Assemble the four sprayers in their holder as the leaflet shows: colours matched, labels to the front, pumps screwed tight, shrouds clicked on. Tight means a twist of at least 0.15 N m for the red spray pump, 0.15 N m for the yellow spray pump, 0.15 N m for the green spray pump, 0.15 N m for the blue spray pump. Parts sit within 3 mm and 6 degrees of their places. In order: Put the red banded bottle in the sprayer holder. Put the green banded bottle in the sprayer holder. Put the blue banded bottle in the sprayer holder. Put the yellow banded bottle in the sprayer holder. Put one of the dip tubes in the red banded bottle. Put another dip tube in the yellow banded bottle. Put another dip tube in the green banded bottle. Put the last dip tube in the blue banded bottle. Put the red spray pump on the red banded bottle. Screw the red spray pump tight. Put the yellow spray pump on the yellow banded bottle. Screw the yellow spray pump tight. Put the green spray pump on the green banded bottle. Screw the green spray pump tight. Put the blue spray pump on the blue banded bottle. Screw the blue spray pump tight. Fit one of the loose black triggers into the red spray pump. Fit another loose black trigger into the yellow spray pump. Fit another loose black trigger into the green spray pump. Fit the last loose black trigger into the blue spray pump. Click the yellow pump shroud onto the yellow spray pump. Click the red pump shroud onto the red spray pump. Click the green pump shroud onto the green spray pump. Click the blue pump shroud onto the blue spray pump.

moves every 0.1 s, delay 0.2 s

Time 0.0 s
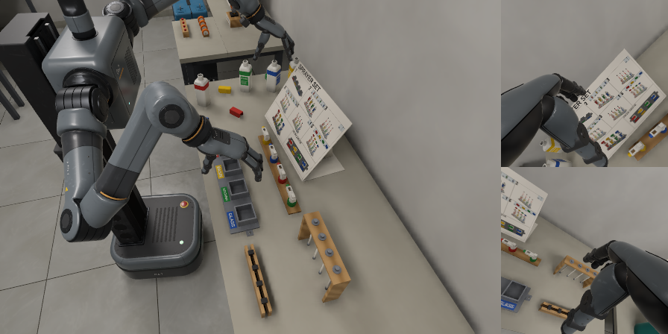C550 R486635366500600499600500509096t517487622i529606624m506607625r482607621e404652340 L517636492500600500400500492096t517513622i529394623m506393625r482393621e440601562

hold
R500500501
R502500503500499500500
R506499508500498500500
R510499513500497499500
R513499519501496499500
R515500524501495499500
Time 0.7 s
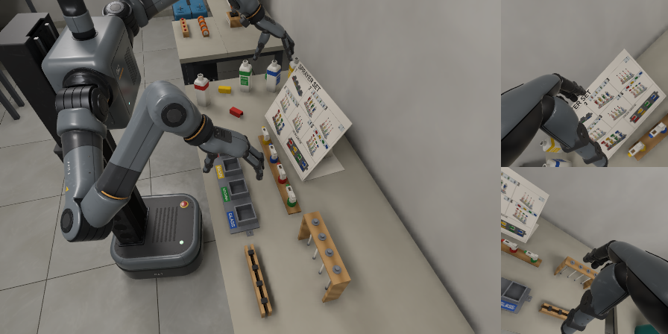C550 R487635367500600499599500510096t517487622i529606624m506607625r482607621e405651340 L517636491500600500400500492096t517513622i529394623m506393625r482393621e440601562

R517500528500494499500
R518500531500493499500
R518500535500492499500
R518501537500492499500
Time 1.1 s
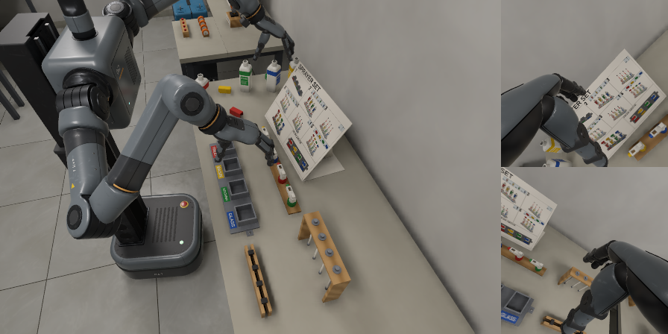C550 R494635377501600500598499517096t517487622i529606623m506607625r482607621e411647340 L517636491500600500400500492096t517513622i529394623m506393625r482393621e440601562

R518502538500493499500e522485504
R518504538500494500500e520481503
R517506536499494500500e519478503
R515508533499495500500e515477502
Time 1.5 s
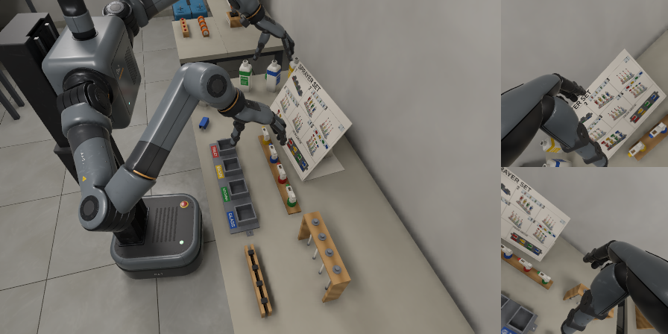C550 R502635393501600499596499529096t517487622i529606623m506607625r482607621e421640341 L517636491500600500400500492096t517513622i529394623m506393625r482393621e440601562

R514509529499496500500e513475502
R514510523498497500500e512474503
R513511517e508474502
R513511511499501500500e505473501
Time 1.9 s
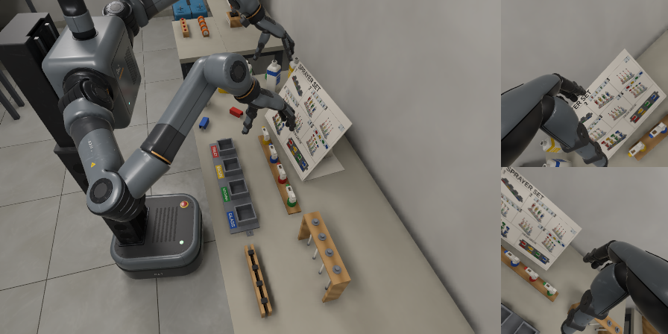C550 R509639407500600497593502536096t517487622i529606623m506607625r482607621e428629342 L517636492500600500400500492096t517513622i529394623m506393625r482393621e440601562

R513511505499502500500e502473501 Le500500500
R513511499499503499500e500474501
R512511493499504500500e497475500
R511509488500505500500e495475500
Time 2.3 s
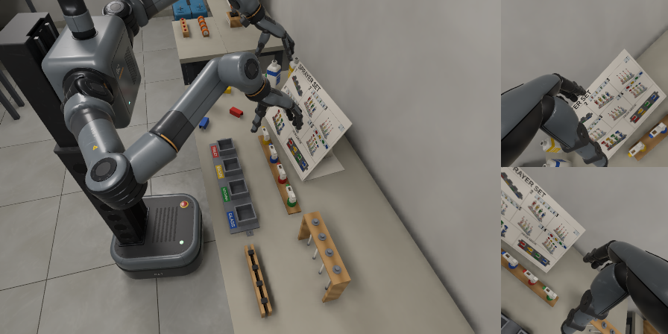C550 R515644412499600494594503535096t517487622i529606623m506607625r482607621e432618343 L517636492500600500400500492096t517513622i529394623m506393625r482393621e440601562

R511507484501506499500e492477499
R510506481501507499500e492481499
R509505479501507499500e492485499
R508504478502507499500e491486499
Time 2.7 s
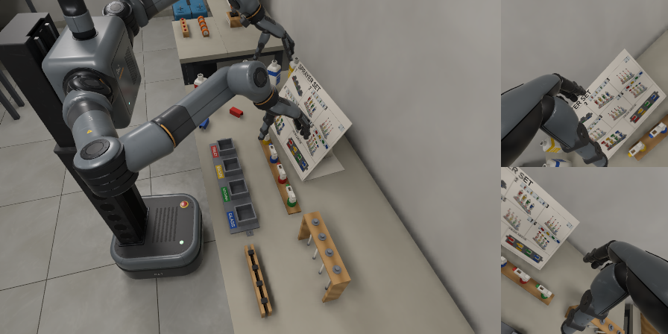C550 R520648408498600494596504528096t517487622i529606623m506607625r482607621e430607343 L517636492500600500400500492096t517513622i529394623m506393625r482393621e440601562

R506503479502506499500e491487499
R505503480502506499500e491491498
R504502482502506499500e493492499
R503502484502505499500e493493499
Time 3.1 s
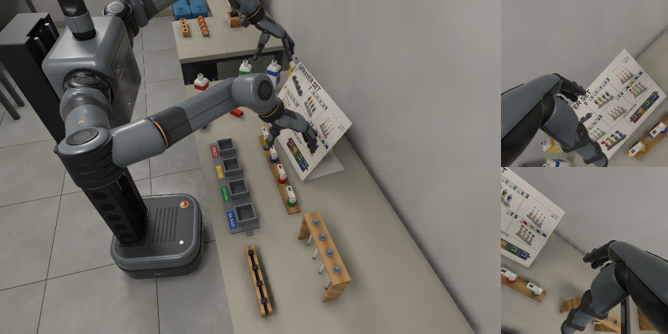C550 R524650398498600496598502518096t517487622i529606623m506607625r482607621e426601343 L517636491500600500400500492096t517513622i529394623m506393625r482393621e440601562

R502501487501504499500e494495499
R501501490501503499500e495497499
R501500494
R500500497
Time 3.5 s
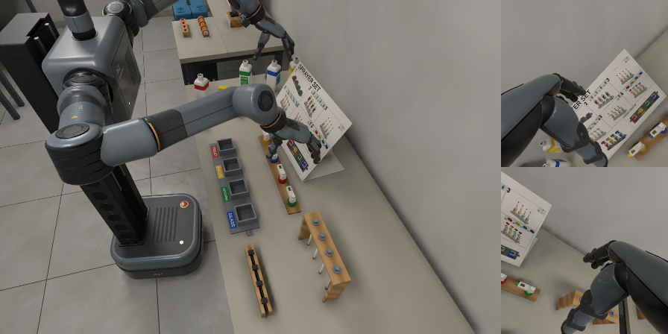C550 R525651391500600499600500510096t517487622i529606623m506607625r482607621e423598342 L517636491500600500400500492096t517513622i529394623m506393625r482393621e440601562

hold
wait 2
Lr500501500
Lr502518501
Lr504547491
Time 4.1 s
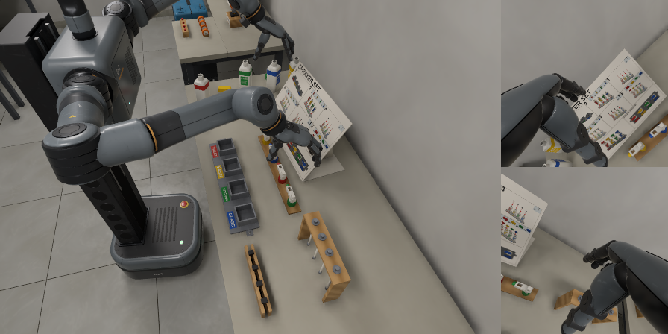C550 R525652389500600500600500509096t517487622i529606623m506607625r482607621e422598342 L517636492500600500400500492096t517513622i529394623m506393625r482393621e440601562

Lr505563462
Lr503547446
hold
hold
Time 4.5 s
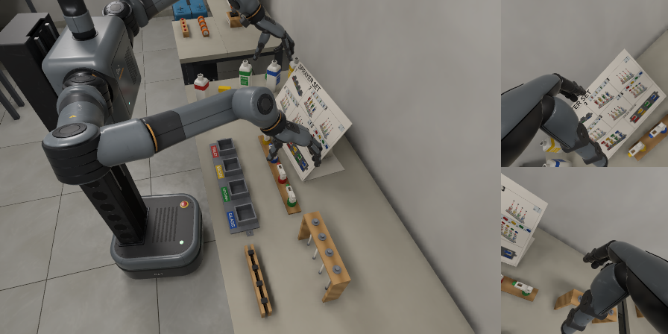C550 R525652389500600500600500509096t517487622i529606623m506607625r482607621e422598342 L517636492500600500400500492096t517513622i529394623m506393625r487451600e440601562

hold
Lr500500498
L499500499
L498501497499501501500
L496503493497503501500
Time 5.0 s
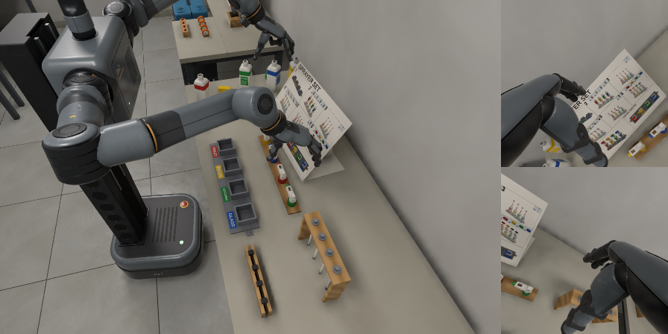C550 R525652389500600500600500509096t517487622i529606623m506607625r482607621e422598342 L517636492500600500400500492096t517513622i529394623m506393625r487460567e440601562

L494505489495505502500e499502502
L492507485493506503500e498502503
R500500500 L490507482491506504500e499503502
L487507478489507505500e498503503
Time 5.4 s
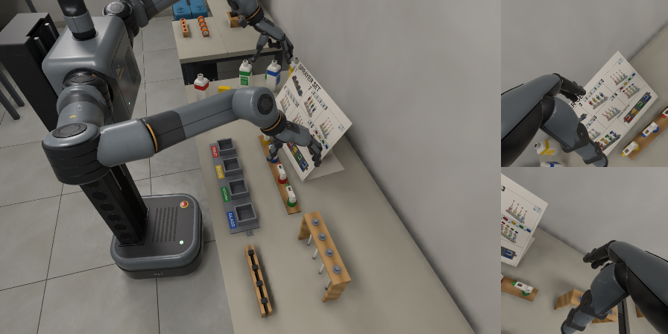C550 R525652389500600500600500509096t517487622i529606623m506607625r482607621e422598342 L515637488498600496400498496096t517513622i529394623m506393625r487460567e440602562

L485507475487508505500e498503503
L483506472485509506500e498505504
L480503470482509506500e497505505
L480500469480507507500e497506505
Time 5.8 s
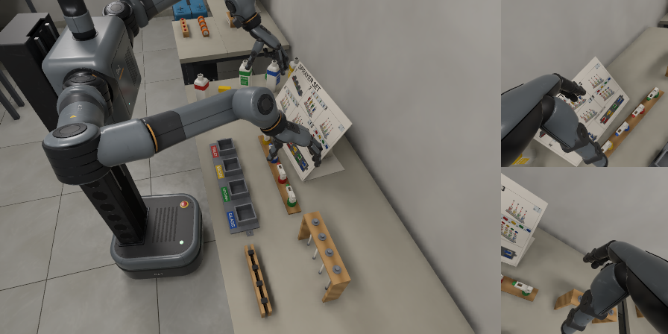C550 R525652389500600500600500509096t517487622i529606623m506607625r482607621e422598342 L510641478490598480401492508096t517513622i529394623m506393625r487460567e440603563

L480496469478506508500e497507505
L481491470475504508500e496506505
L484486472473501508500e494508508
L488483475472499509500e496508505
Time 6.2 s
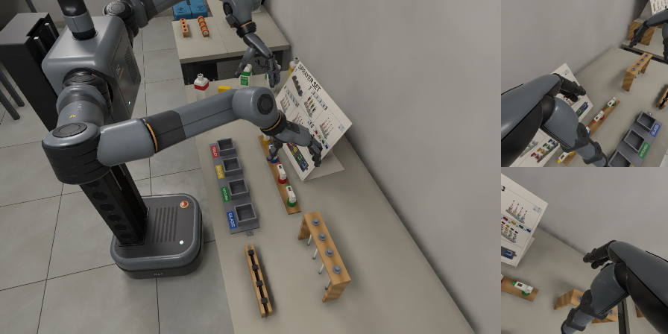C550 R525652389500600500600500509096t517487622i529606623m506607625r482607621e422597342 L501640463477586455404486523096t517513622i529394623m506393625r487460567e439605565

L495479480471496510500e495510507
L504477486471491511500e495511507
L512478493471487512500e494508507
L521483502472483513500e493508508
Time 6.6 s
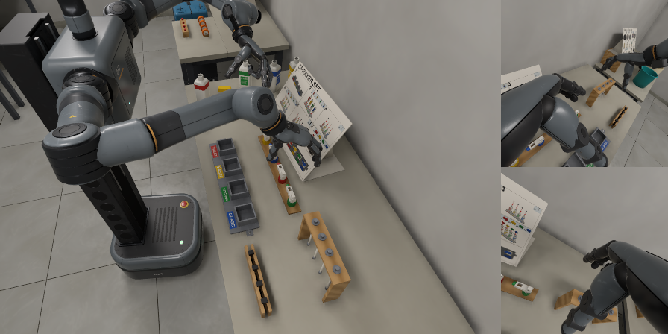C550 R525652389500600500600500509096t517487622i529606623m506607625r482607621e422598342 L495632451468557424405485528096t517513622i529394623m506393625r487460567e437608567

L531489512474478514500e494510506
L538499522477473516500e493510508
L543513533480470518500e492510508
L544526543482466521500e492510507
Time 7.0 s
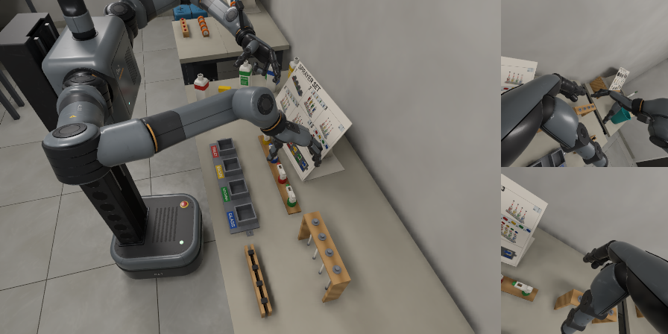C550 R525651389500600500600500509096t517487622i529606623m506607625r482607621e422598342 L505622451484516403404475512096t517513622i529394623m506393625r487460567e434612570

L540535551485463524500e491507508
L531535555485461526500e491506507
L519529555484460526500e492503505
L506520552482460525500e492501505
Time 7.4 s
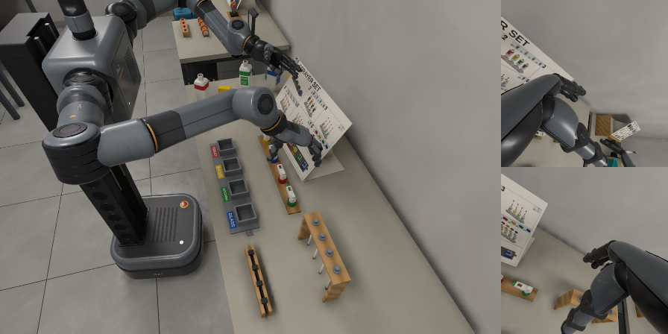C550 R525652389500600500600500509096t517487622i529606623m506607625r482607621e422597342 L525631469532491406419445478096t517513622i529394623m506393625r487460567e431615573

L495513551480460522500e491498506
L487515556479457522500e491496506
L483518562479456524500e490495506
L481522562480459525500
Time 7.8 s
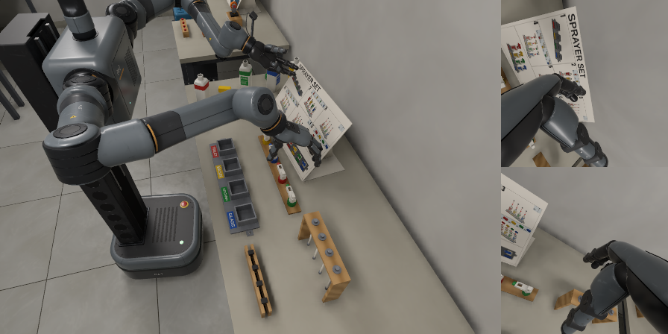C550 R525652389500600500600500509096t517487622i529606623m506607625r482607621e422598342 L531641494582492444466414463096t517513622i529394623m506393625r487460567e426616577

L481522557481463524500
L480519548482467522500
L477518540482470521500
L473516533483472521500
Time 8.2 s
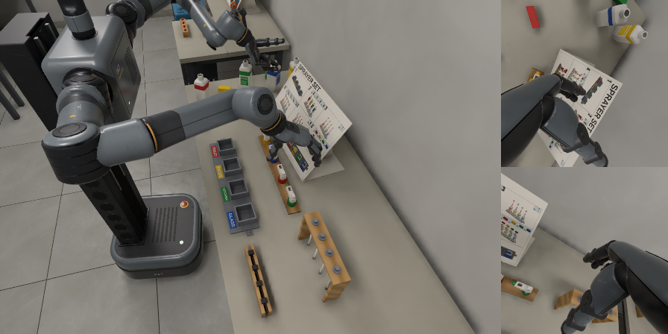C550 R525652389500600500600500509096t517487622i529606623m506607625r482607621e422597342 L523651522599517500517402487096t517513622i529394623m506393625r487460567e421613580

L470513526484475521500
L469510518484477521500e492497503
L468508513484479521500
L468506508485482520500
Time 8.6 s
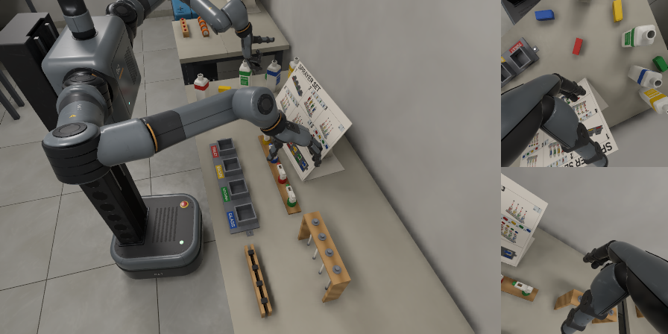C550 R525652389500600500600500509096t517487622i529606623m506607625r482607621e422597342 L511660538581550529545414525096t517513622i529394623m506393625r487460567e416610582

L470502503486484518500
L471498499486486518500
L473495496486487517500
L475492494487489516500
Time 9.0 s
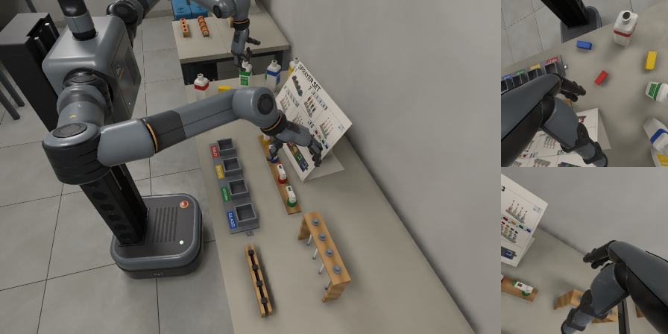C550 R525652389500600500600500509096t517487622i529606623m506607625r482607621e422598342 L496664542553578533556438556096t517513622i529394623m506393625r487460567e412608583

L476490493488491515500
L479489492488492513500
L481488492489493512500
L483487492490494511500
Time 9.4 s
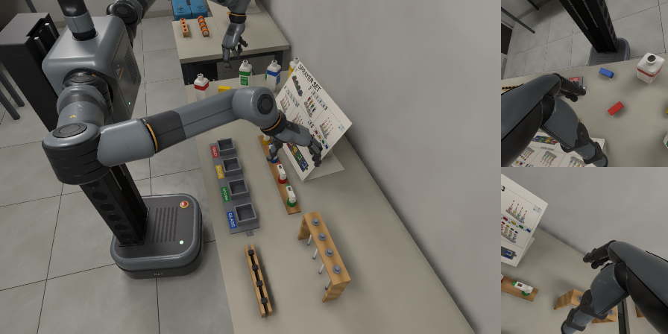C550 R525652389500600500600500509096t517487622i529606623m506607625r482607621e422598342 L483661539527594523557465575096t517513622i529394623m506393625r487460567e409606584

L486487492491495509500
L488488493493496508500
L490490495494497507500
L492491496494498505500
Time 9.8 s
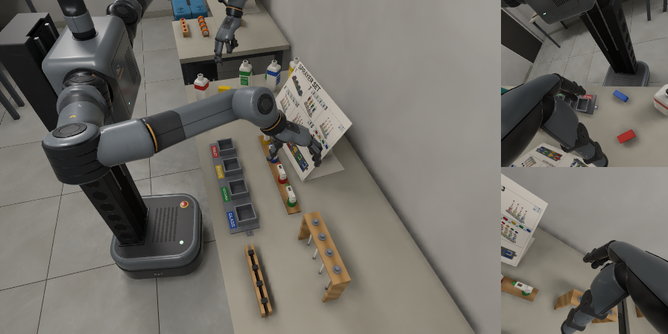C550 R525652389500600500600500509096t517487622i529606623m506607625r482607621e422598342 L475656535510599509553487583096t517513622i529394623m506393625r487460567e406605584

L494493496495499504500
L496495497497499503500
L498497499
L499499500
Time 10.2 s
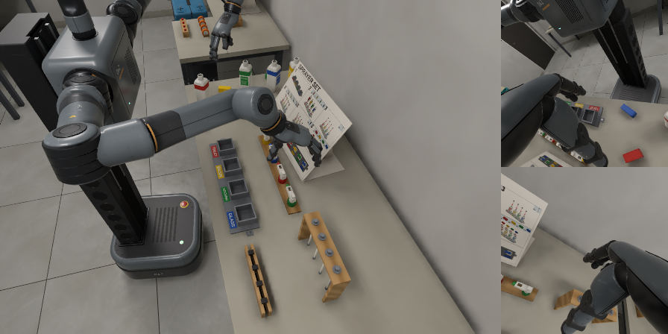C550 R525652389500600500600500509096t517487622i529606623m506607625r482607621e422598342 L470652532502600501551498586096t517513622i529394623m506393625r487460567e405604584

hold
hold
R495495494 L496499503500505500500t500497501i500502501m500503500
R489492486 L492499507500511500500t500492502i499508501m500508500
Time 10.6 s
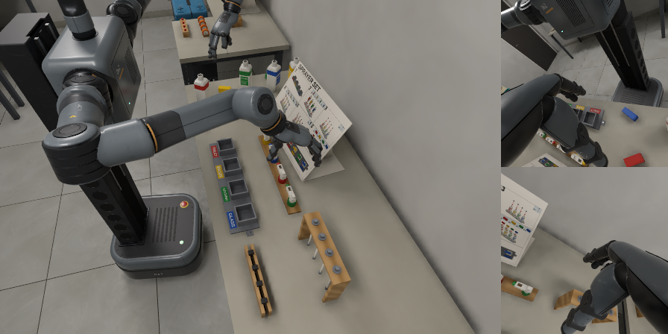C550 R525652389500600500600500509096t517487622i529606623m506607625r482607621e422598342 L470652532501600500551500586096t517513622i529394623m506393625r487460567e405604584

R480494476 L486506512500519501500t500495501i500505501m500502500
R473498467 L481515516500525501500t500483504i500508502m500509501r500500498
R469502463500501501500 L480521518500528500500t500496500i500503500m500504500r500499500
R468504462 L479523519500529500500i500504500
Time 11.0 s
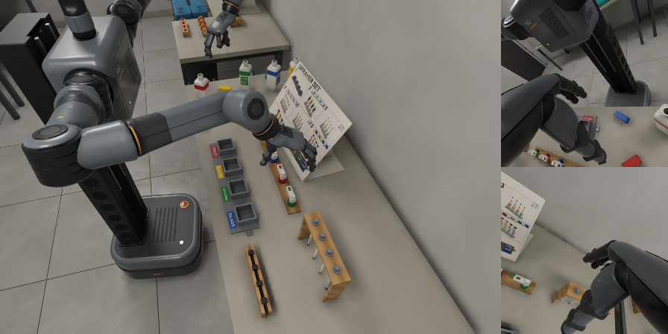C550 R519649382501600500600500509096t517487622i529606623m506607625r482607621e415597340 L465654536500600500568500573091t517507624i528400625m506398625r487460567e404604585

R469505462 L479524520501529500500t500498500i500501500m500502500r500500501
R469506462501500501500 L479525520501530500500t500479502i500508502m500510500r500500498
R470508464 L479524519500530501500t500503499i500500499m500501500r500501500
R473512468500500501500 L479524519500529501500t500506498i500499499
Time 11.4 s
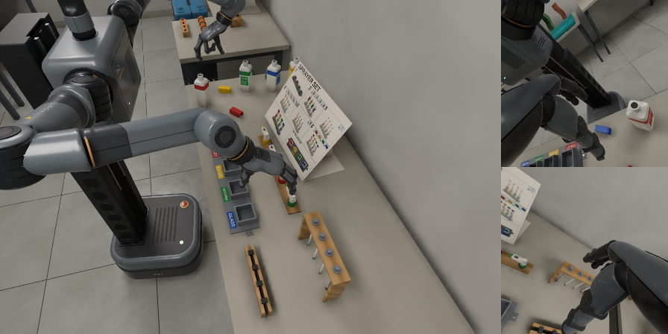C550 R505651365500600500600500508096t517487622i529606623m506607625r482607621e397595338 L456664545501600500593499536080t517500625i528404625m506403625r487459566e402606585

R482516478e483502502 L479525520501529500500t500501500i500501500m500502500r500500501
R492517490e494503500 L480525520501529500500t500505499i500498500m500498500
R498511497 L481527519500528500500t500503499
L482530517500526500500
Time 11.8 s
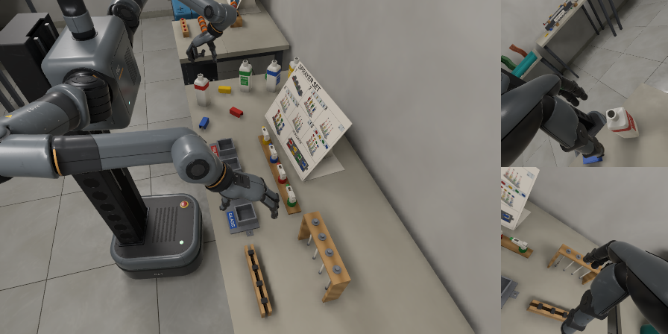C550 R495657353499600501600501508096t517487622i529606623m506607625r482607621e384595339 L447675553500600500600500492074t517497625i528407626m506407625r487460566e397606586

L487527511500517500500
L493522505500508500500
L498513501
hold
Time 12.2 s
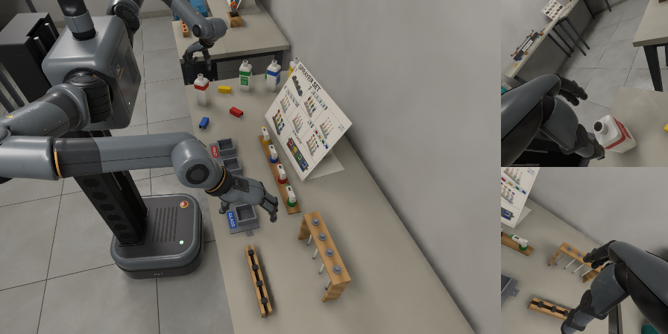C550 R495659353499600500600501508096t517487622i529606623m506607625r482607621e384595339 L440687560499600500592500461082t517502624i528405625m506404625r487460566e392606587

hold
hold
L500506500t500498500i500501500m500502500
L501513499501500499500t500496500i500503500m500504500
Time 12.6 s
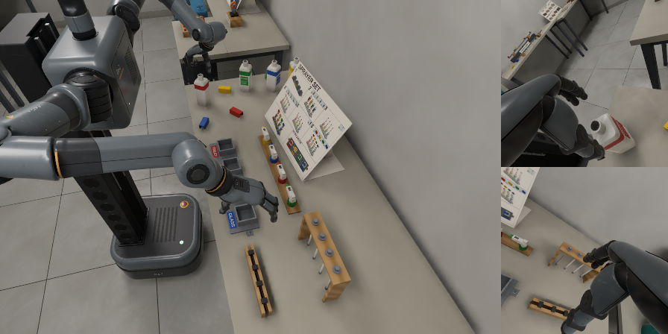C550 R495659353499600500600501508096t517487622i529606623m506607625r482607621e384595339 L440689560499600500592500460082t517502624i528405625m506404625r487460566e393607587

L501522499t500496500m500504500
L500529499t500496500i500503500m500505500
L500531499t500496500i500503500m500505500
L499529500t500496500m500505500
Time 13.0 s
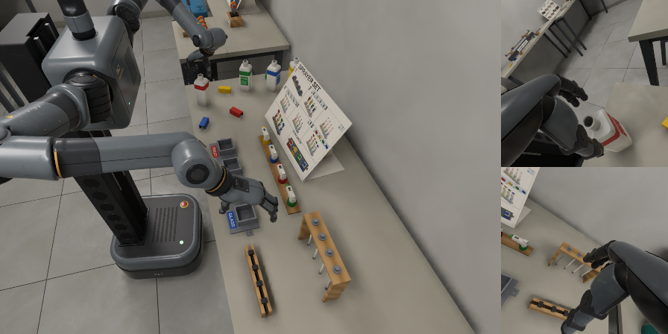C550 R495659353499600500600501508096t517487622i529606623m506607625r482607621e384595339 L441697559500600501592500460075t517499624i528407625m506408625r487460566e394611588

L500523500t500496500i500503500m500505500
L500516500t500496500i500503500m500505500
L500508500t500496500m500505500
Lt500496500i500503500m500505500
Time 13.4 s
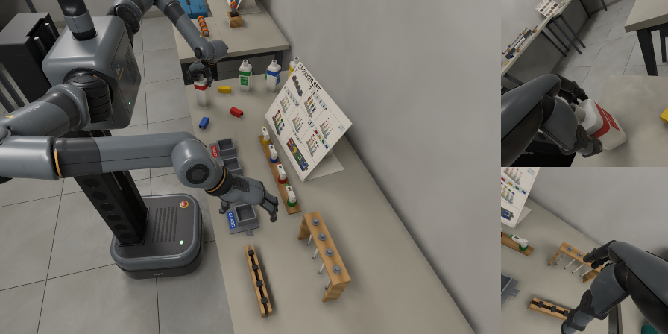C550 R495659353499600500600501508096t517487622i529606623m506607625r482607621e384595339 L441708559500600501592500460066t517494624i527410625m506414625r487460566e398619588

Lt500496500i500503500m500505500
Lt500496500m500505500
Lt500496500i500503500m500506500
L500500500t500501500i500503500m500501500
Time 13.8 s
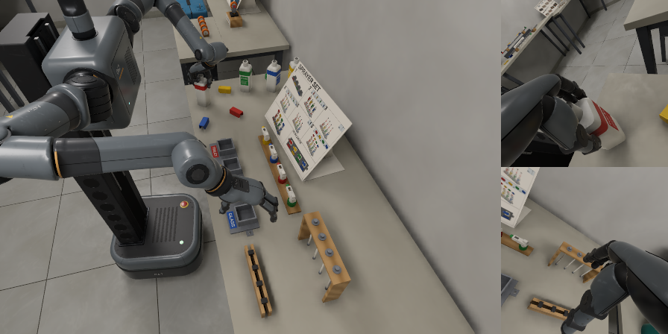C550 R495659353499600500600501508096t517487622i529606623m506607625r482607621e384595339 L441710559500600501592500460057t517490624i527414625m506419625r487460566e398620588

Li500504500
hold
Li500504500
Li500505500
hold
Li500505500
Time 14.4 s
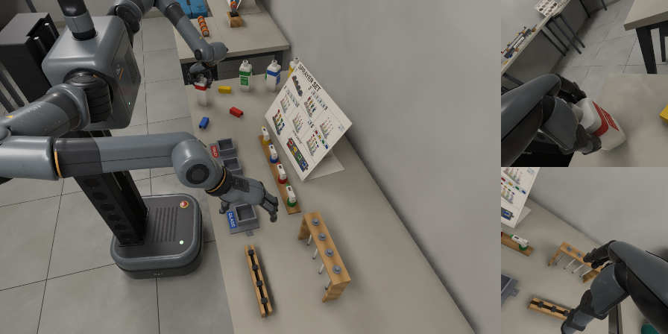C550 R495659353499600500600501508096t517487622i529606623m506607625r482607621e384595339 L441710559500600501592500460054t517491624i527420625m506420625r487460566e398620588

Lt500493500i500503499m500504499
Lt501481498i499508499m500509498r500500498
Lt502469495i499513497m500514496r500500497
Lt502468494i499515497m500514496
Lt502468494i499517497m500516496r500500497
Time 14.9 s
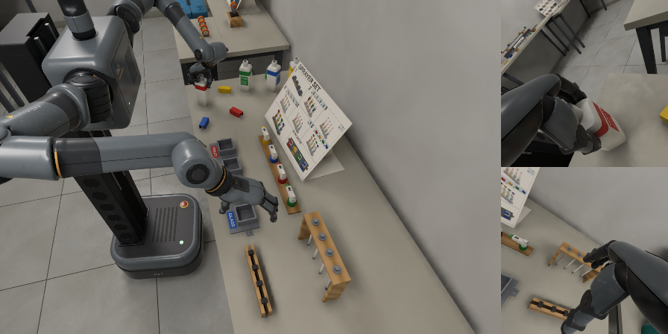C550 R495659353499600500600501508096t517487622i529606623m506607625r482607621e384595339 L441710559500600501592500460051t517490624i526422625m506422625r487460566e398620588

Lr500500497
Lt504468493
L500498500r500500497
L500489498
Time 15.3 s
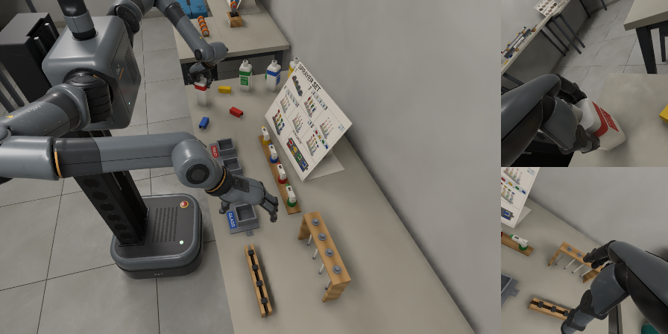C550 R495659353499600500600501508096t517487622i529606623m506607625r482607621e384595339 L441710559500600501592500460049t516489624i526423625m506423625r487460562e398620588

L502479495500497500500
L507473483500486500500m500516495r500499498
L511474470500476500500e514496497
L514481463500471500500
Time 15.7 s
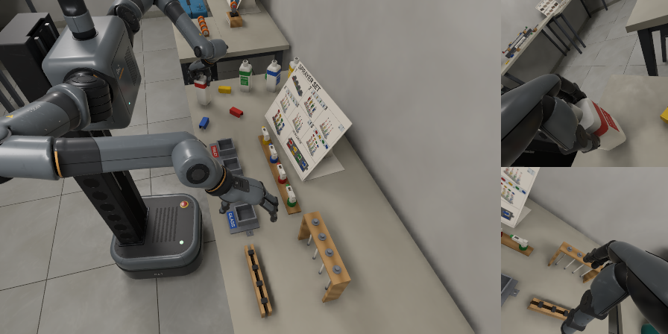C550 R495659353499600500600501508096t517487622i529606623m506607625r482607621e384595339 L441705558501600501592500462049t517488624i526423625m506423625r487460559e397617588

L516488461500469500500r500499499
L516493459499468501500
L516496459499468500500
L515497460500468500500
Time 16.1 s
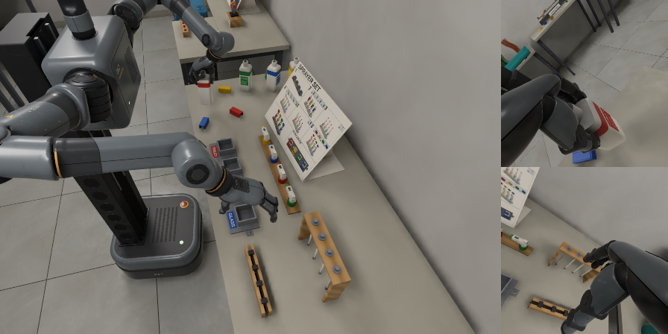C550 R495659353499600500600501508096t517487622i529606623m506607625r482607621e384595339 L447696543501600501600499502049t517488624i526423625m506423625r487458558e404618586

L515496460500467500500
L516496459499467499500
L516496459499468499500
L515496459499468500500e507503497
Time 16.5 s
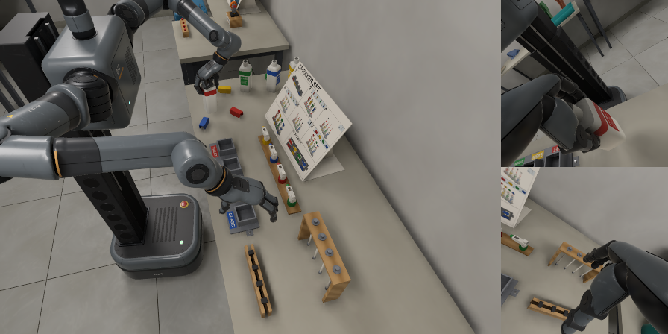C550 R495659353499600500600501508096t517487622i529606623m506607625r482607621e384595339 L453694525500600502587499549049t517488624i526423625m506423625r487458557e410622584

L516496460499467500500e507500497
L516496459500467499500
L515496459500468499500
L515496460499468499500
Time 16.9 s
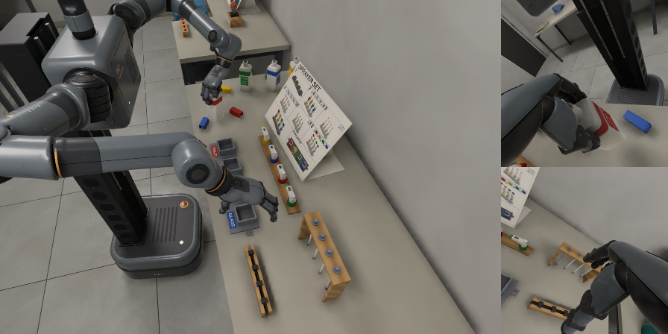C550 R495659353499600500600501508096t517487622i529606623m506607625r482607621e384595339 L461692508499600501554499584049t517488624i526423625m506423625r487458557e414624583

L516497460499468499500
L515500460500468499500
L514503462499471499500
L509509473499480498500
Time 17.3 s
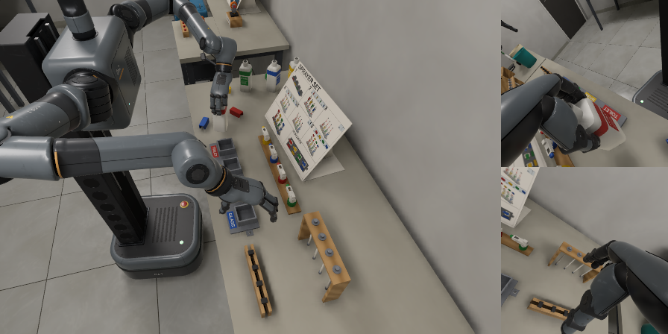C550 R495659353499600500600501508096t517487622i529606623m506607625r482607621e384595339 L468691490499600502508498600049t517488624i526423625m506423625r487458557e418626581

L504515485499489499500
L501512494499495499500
hold
hold
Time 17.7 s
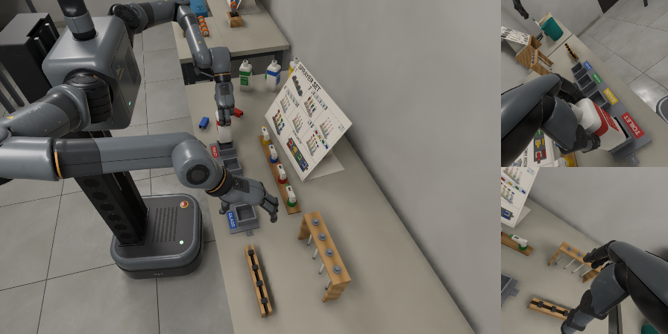C550 R495659352499600500600501508096t517487622i529606623m506607625r482607621e384595339 L472694478499600501477499597049t517488624i526423625m506423625r487458557e423633577

hold
L501501498
L501502497499500499500
L500502497
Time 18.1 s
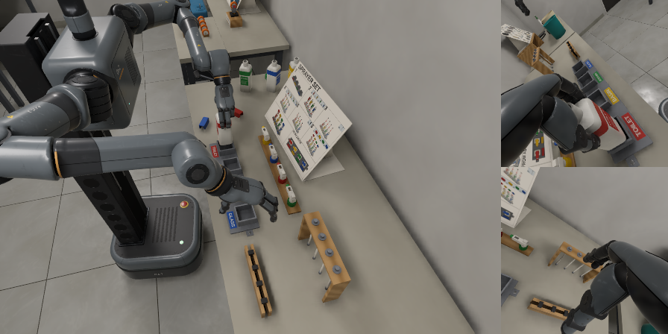C550 R495659353499600500600501508096t517487622i529606623m506607625r482607621e384595339 L472696478500600501475499597049t517488624i526423625m506423625r487458557e423634577

L499502498
L499504498
L500506499
L500509500
